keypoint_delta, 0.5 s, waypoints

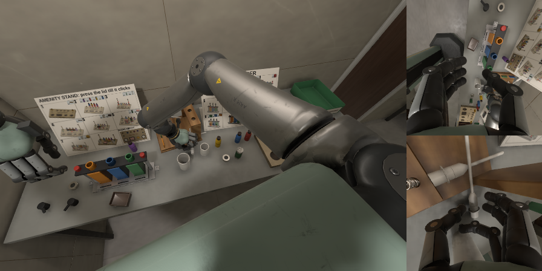R -66 702 427, 40 90 15, 91 -41 8, 30, tips 0 -25 145, 23 27 146, 0 23 147, -23 -22 117. L -372 363 172, 0 100 0, -34 0 94, 30, tips 0 24 145, 23 -23 146, 0 -23 146, -23 -22 146. Base. Head -26 55. Camera 744, 0 82 57, 100 0 0

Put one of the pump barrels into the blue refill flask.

R506515503495502499504498500t500500500i500499500m500499500r500500496 L500500500499500504502500495t500500500i500500500m500500500r500500500 B500500500
